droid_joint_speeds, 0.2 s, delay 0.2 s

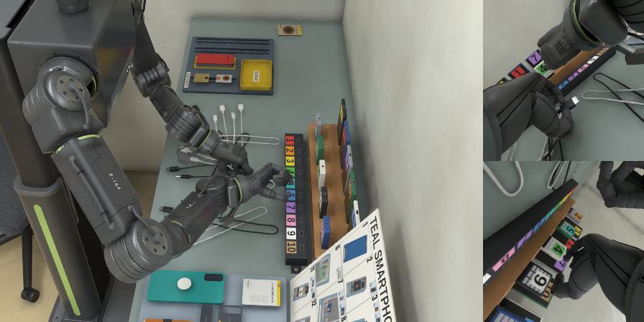R joints 48 44 -96 108 -56 -45 29, 521 -75 106, 98 -11 -14, 11 99 0, 14, tips 14 21 90, 14 58 91, 5 36 63, -9 33 55, -18 32 50. L joints 4 17 -57 119 -30 -70 59, 390 -19 56, 29 -14 -95, -95 8 -31, 4, tips 15 -26 91, 15 -49 92, 5 -37 55, -8 -36 49, -18 -34 44. Torso joints 795. Base. Camera 492 -991 1109, -7 70 -71, 99 11 0

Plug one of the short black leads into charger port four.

[0.00, 0.00, 0.00, 0.00, 0.00, 0.00, 0.00, 0.83, 0.000, 0.000, 0.000, 0.000, 0.000, 0.000, 0.000, 0.000, 0.000, 0.000, 0.000, 0.000, 0.000, 0.000, 0.000, 0.20, 0.20, -0.15, 0.01, 0.00, 0.16, -0.40, 1.00, 0.000, 0.000, 0.000, 0.000, 0.000, 0.000, 0.000, 0.000, 0.007, 0.000, 0.006, 0.006, 0.000, 0.000, 0.000, 0.000, 0.000, 0.000, 0.00]
